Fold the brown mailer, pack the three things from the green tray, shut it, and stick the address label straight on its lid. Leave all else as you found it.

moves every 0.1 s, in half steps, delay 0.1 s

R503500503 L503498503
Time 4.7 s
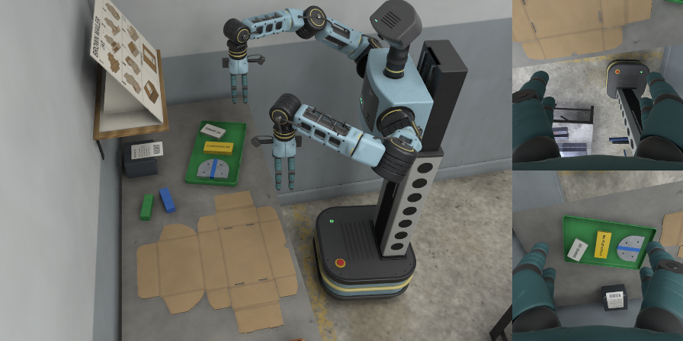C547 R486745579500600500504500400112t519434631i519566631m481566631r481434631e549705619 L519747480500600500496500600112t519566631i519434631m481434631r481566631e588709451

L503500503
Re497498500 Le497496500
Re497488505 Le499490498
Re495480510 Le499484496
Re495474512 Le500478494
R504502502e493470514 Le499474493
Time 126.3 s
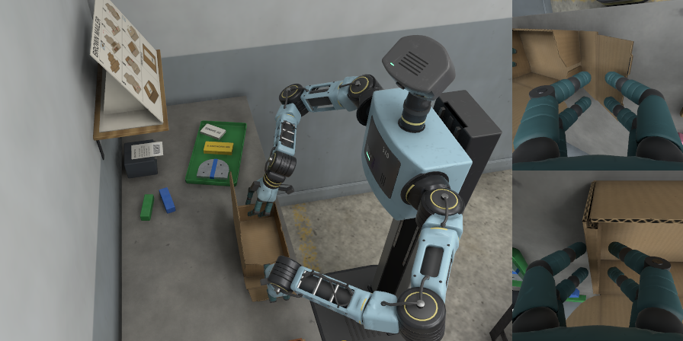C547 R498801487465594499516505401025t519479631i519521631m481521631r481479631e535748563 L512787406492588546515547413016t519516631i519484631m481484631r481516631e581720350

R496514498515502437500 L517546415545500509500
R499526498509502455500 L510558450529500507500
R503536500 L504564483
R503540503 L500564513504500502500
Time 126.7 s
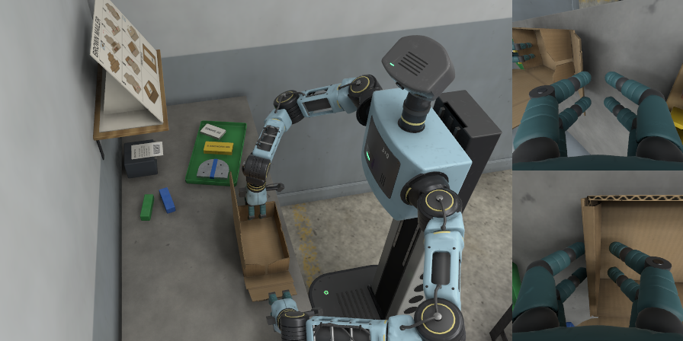C547 R497804487496600507517507402026t519479631i519521631m481521631r481479631e530748554 L514795393488575565513566426016t519516631i519484631m481484631r481516631e591725347

R504536505500500497500 L499556527
R503528503 L500536524
R501522502
R501514502
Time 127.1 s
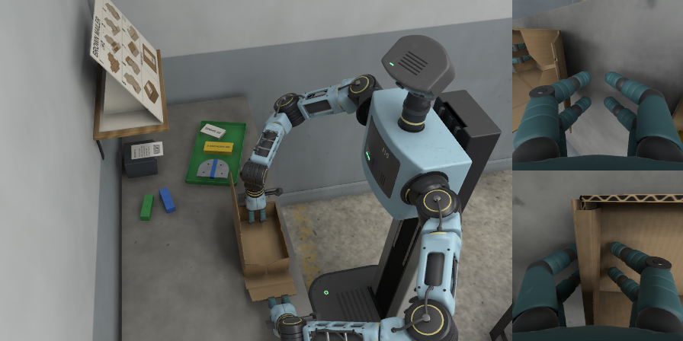C547 R498810487499600507517507402026t519479631i519521631m481521631r481479631e530750553 L514803396488574566512567427016t519516631i519484631m481484631r481516631e588729348

R501512502
L500500503
Ri500501501
Rm500503501 L500500503
hold
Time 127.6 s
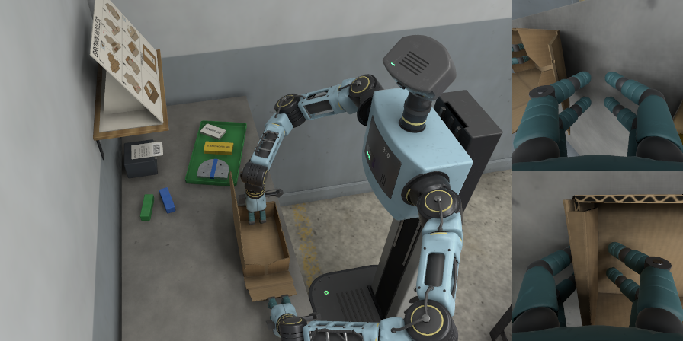C547 R498810486499600506517506402024t519479631i519519630m481519630r481479631e530750553 L514804397488574566512567427016t519516631i519484631m481484631r481516631e588729348

Ri500503501
Ri500503502m500504502
Rm500505502 L498492504t500512500i500487500m500488500r500512500
Ri500504502 L497478508
Ri500504502m500506502 L494458521497502500500
L493440538493502498500
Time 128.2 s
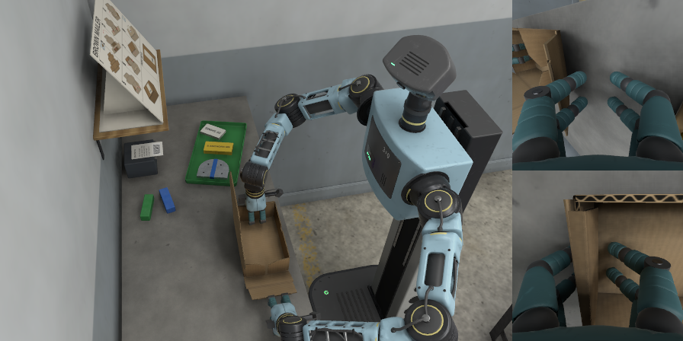C547 R498810486499600506517506402024t519479631i519520630m481519630r481479631e530750553 L513803397488574566512567427032t519525631i519477631m481476631r481524631e588729348

Ri500505502 L490428556486500496500e486468499
Rm500507502 L489426570478500495500e476462502
L485432581472500495500e458460509
L484442590466500495500
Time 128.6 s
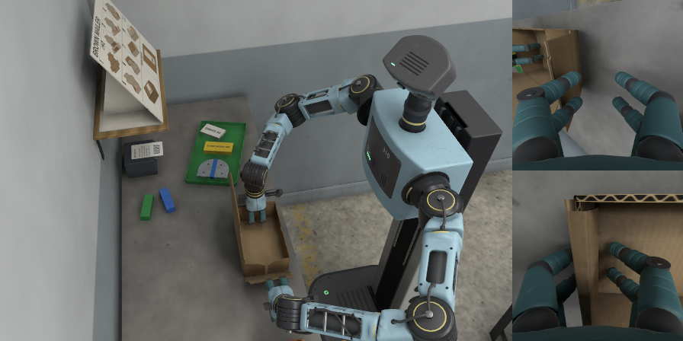C547 R498810487499600506517506402024t519479631i519520631m481519631r481479631e530750553 L512791406490580559513560421040t519528631i519472631m481472631r481528631e585723348

Ri500505502m500507502 L484454595466500495500
Rm500508502 L484466595466500495500i500500501
L485478587471500496500
Ri500506502 L487490571476500497500
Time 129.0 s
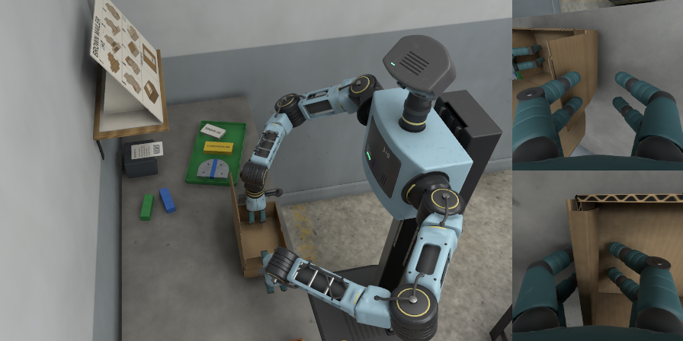C547 R498810487499600506517506402025t519479631i519520631m481520631r481479631e530750553 L510784419492589545515546412040t519528631i519472631m481472631r481528631e576719352

L490500556485500497500
Ri500506502 L494508545487500498500
Ri500505502m500508502 L494516539490500498500i500499500
Ri500506503m500508503 L496520535492500499500
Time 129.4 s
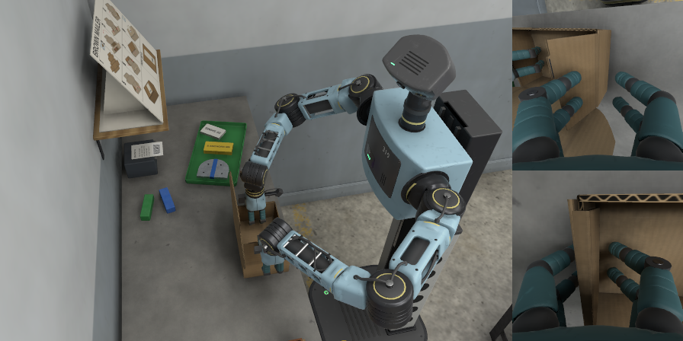C547 R498810487499600506517506402025t519479631i519521631m481520631r481479631e530750553 L508784429494594534515535407039t519528631i519473631m481472631r481528631e565717358

L496526532492500499500i500498500
L496530527492500499500e470498526
Rm500509502e502508496 L497532521490500498500e472500526
Re498500494 L498530513487500498500i500498500
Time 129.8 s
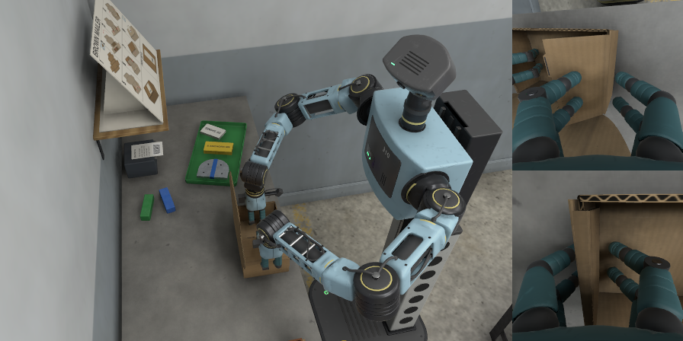C547 R498810487499600506517506402025t519479631i519521631m481520631r481479631e530750553 L507787434495595529515530406040t519528631i519473631m481472631r481528631e560718363

L498530510485500497500
L500528506482500497500
L500528506479500497500
L500526506476498497500i500501500
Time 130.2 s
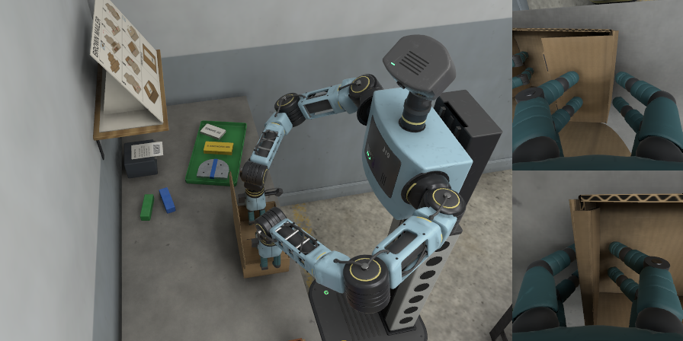C547 R498810487499600506517506402026t519479631i519521632m481521632r481479631e530750553 L507793436497598521516521404042t519528631i519470631m481472631r481528631e555717369

L500524506476498497500i500502500
Ri500506501 L498524504476500497500
L498526504479500497500
R501512502m500508501 L498530507482500497500m500501501
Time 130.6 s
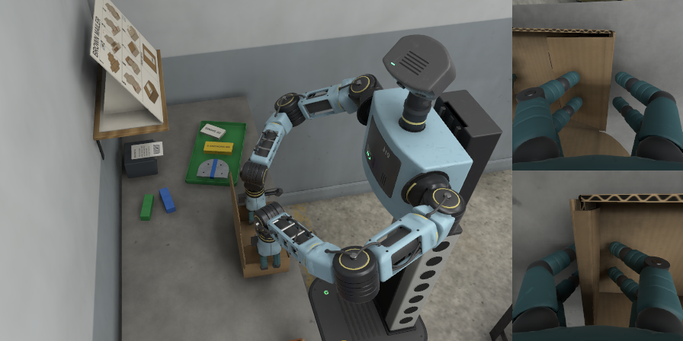C547 R498810487499600506517506402026t519479631i519521632m481521632r481479631e530750553 L507796436498600509517509402041t519528631i519471631m481472631r481528631e551717373

Ri500505501 L498534504486500499500
L500540500m500500501
L502542493
L504540486499500498500
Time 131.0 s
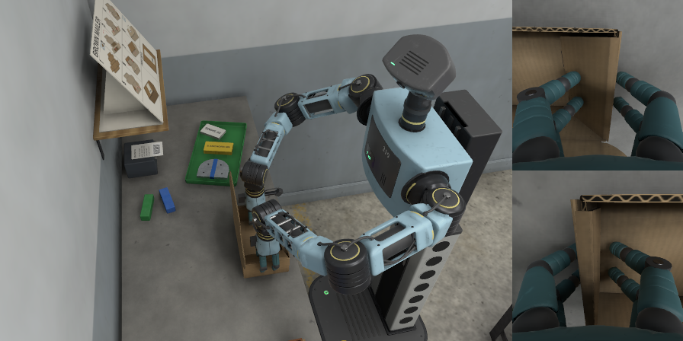C547 R498810487499600506517506402026t519479631i519522631m481522631r481479631e530750553 L506801437499600500517501401040t519528631i519472631m481473631r481528631e548719378

L504532483
Ri500504502 L504522486i500500501
hold
Rm500507502 L500504497
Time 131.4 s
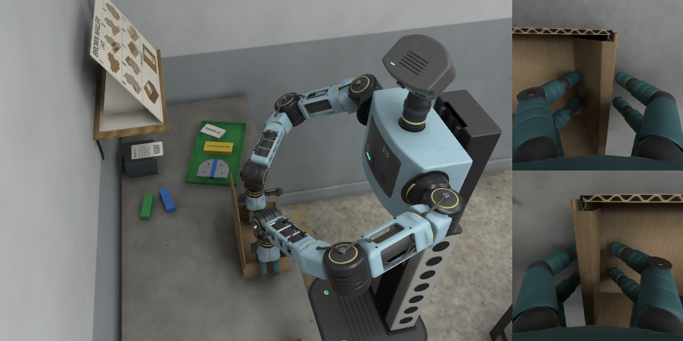C547 R498810487499600506517506402026t519479631i519522631m481522631r481479631e530750553 L507807435500600500517500401041t519528631i519472631m481472632r481528631e548722378

Ri500504502 Li500501500m500501499
hold
Lt500495500r500495499
L500500497m500501500r500495500
Rm500506501 L502500496m500501500r500495500
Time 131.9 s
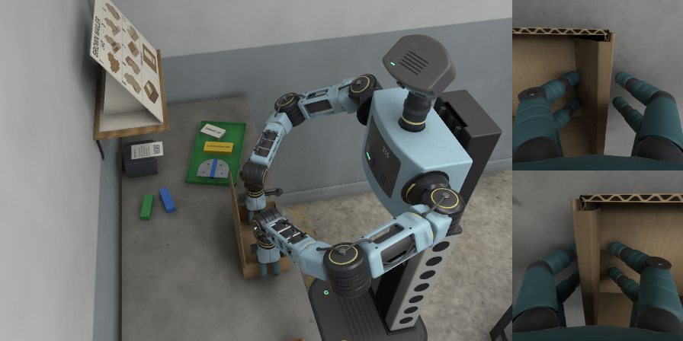C547 R498810487499600506517506402026t519479631i519522631m481522631r481479631e530750553 L507807435500600500517500401040t519527631i519471632m481471631r481528631e548722378

L502498493t500496500m500501500r500496500
Ri500503501 Lt500496500m500501500r500495500
L502498493t500496500m500501500r500495500
Rm500505502 Lt500496500m500501500r500495500
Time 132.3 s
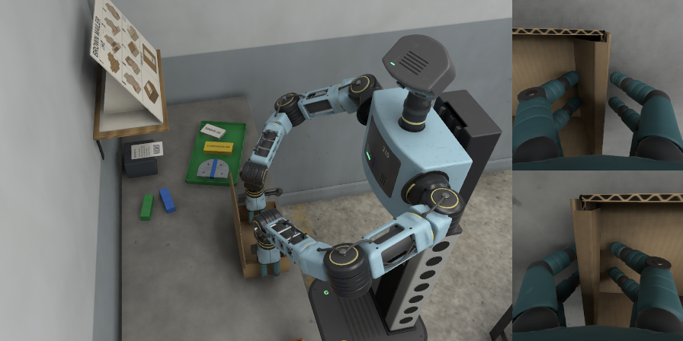C547 R498810487499600506517506402026t519479631i519521631m481522631r481479631e530750553 L507807434500600500517500401034t519521631i519470632m481470631r481521631e549722377

Ri500503502 L500498494t500496500r500495500
L500498494t500496500r500495500
Lt500496500i500502499r500495500
L502498496t500496500r500495500
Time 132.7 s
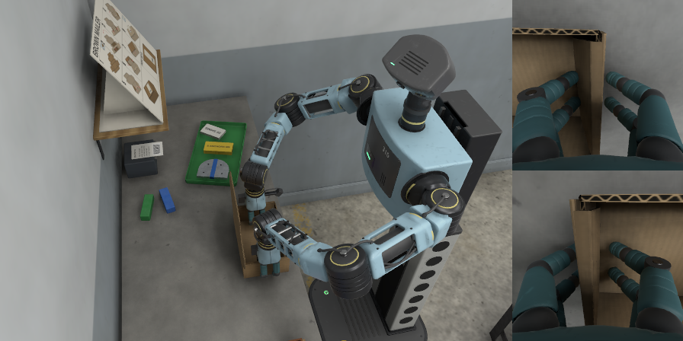C547 R498810487499600506517506402026t519479631i519521631m481522631r481479631e530750553 L507807433500600500517500401031t519516631i519470632m481470632r481516631e549722377

L502498496t500496500i500502499m500501499r500495500
Lt500496500i500501499r500495500
L502500496t500496500m500501499r500495500
Rm500505501 Lt500496500i500501500m500501500r500495500
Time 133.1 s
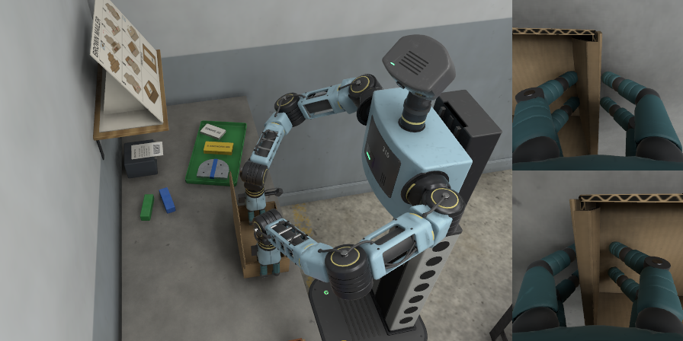C547 R498810487499600506517506402026t519479631i519521631m481522631r481479631e530750553 L507807433500600500517500401027t519511631i519469631m481468631r481510631e549721376

Lt500496500i500501500m500501500r500495500
Lt500496500i500501500m500501500r500498500
Ri500503501 L502498499t500497499i500507499m500507499r500494497
Rm500504501 Lt500490494i500521495m500521495r500482490
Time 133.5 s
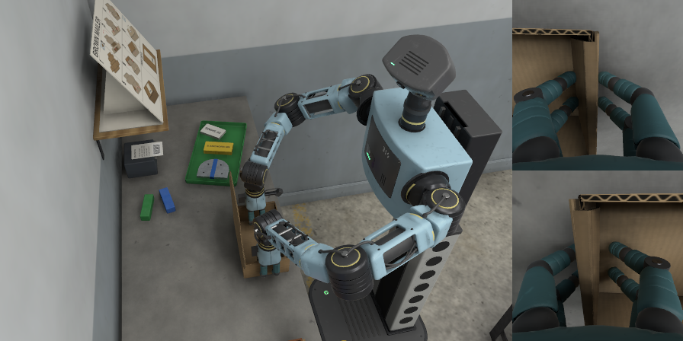C547 R498810487499600506517506402025t519479631i519521631m481521631r481479631e530750553 L507807432500600500517500401023t519507631i519468631m481467631r481506631e549721376

Lt500482489i500534488m500534488r500471481
Ri500504501 Lt500481488i500536486m500536486r500469478
Rm500505502
Rm500505502 Li500523491m500523491
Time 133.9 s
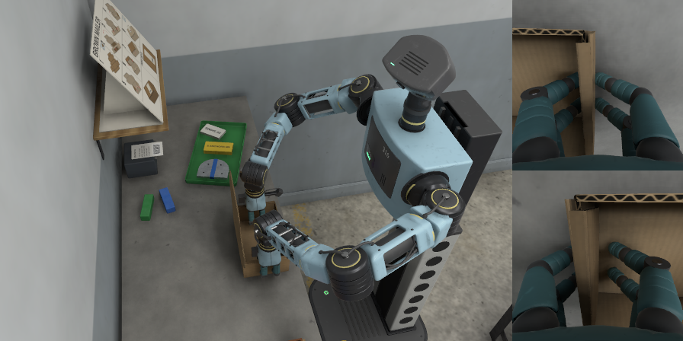C547 R498810487499600506517506402024t519479631i519520631m481520631r481479631e530750553 L507807432500600500517500401004t519501627i519481629m481481629r481500628e550721376

Lt500487492r500475481
Ri500506502m500506502
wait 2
Ri500507502m500507502 L501502504t500486491i500523490m500523490r500474480
L501506504
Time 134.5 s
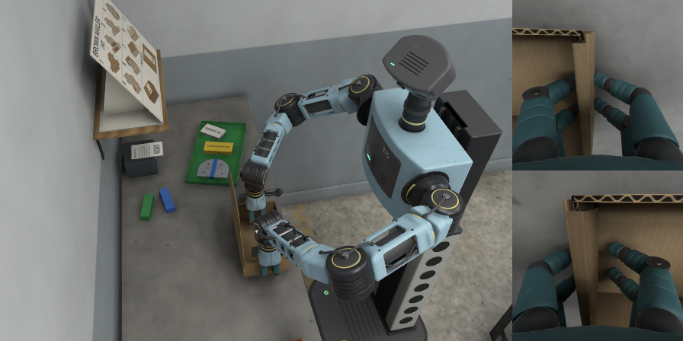C547 R498810487499600506517506402024t519479631i519520631m481520631r481479631e530750553 L507807432500600500517500401004t519501627i519481629m481481629r481500628e550721376

L500510506
Ri500507502 L500510506
L500510506
Ri500507502 L500514506
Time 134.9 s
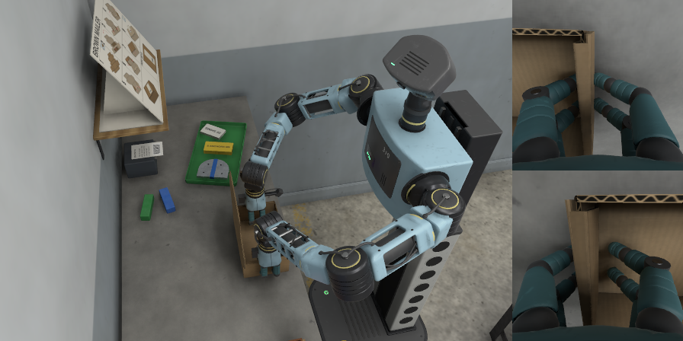C547 R498810487499600506517506402024t519479631i519520631m481521631r481479631e530750553 L507808432500600500517500401004t519501627i519481629m481481629r481500628e550722376

Ri500508502 L500514506i500524489m500524489
Rm500507502 L500516506e497500505
Li500526488m500526488r500474480
hold
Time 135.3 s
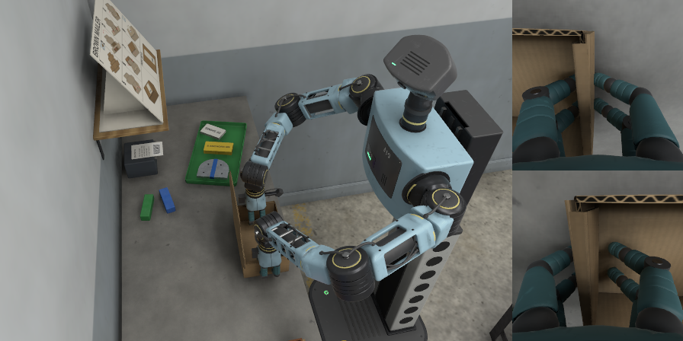C547 R498810487499600506517506402025t519479631i519520631m481521631r481479631e530750553 L507808432499600500517501401003t519500627i519481628m481481628r481500628e550721376

Rm500508502
Ri500509502m500508502
Rm500508502
Ri500509503m500508503
L500518506
L500520506
Ri500509502 L500522506
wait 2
Ri500510502m500508502 L501524502
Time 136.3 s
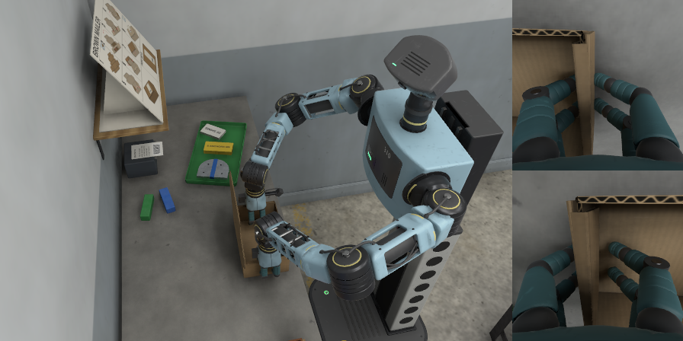C547 R498810487498600506517506402025t519479631i519520631m481521632r481479631e530750553 L507808432499600501517501401003t519501627i519482628m481481628r481500628e549721376

L502526499
hold
hold
Rm500507501
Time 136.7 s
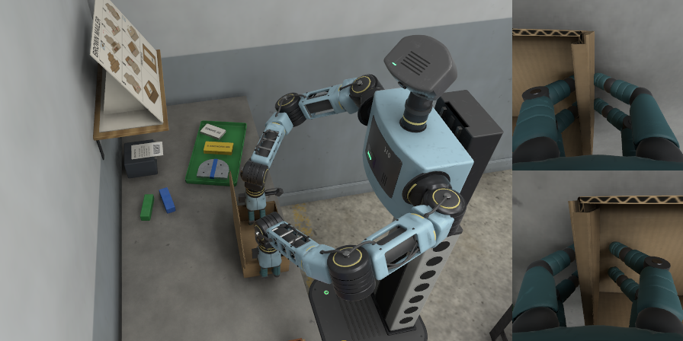C547 R498810487498600506517506402026t519479631i519521631m481522632r481479631e530750553 L507808432499600501517501401003t519500626i519481628m481481628r481500628e550722376

Ri500509501 L500526500
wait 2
Rm500506501
L500528500
Ri500508502 L502530499
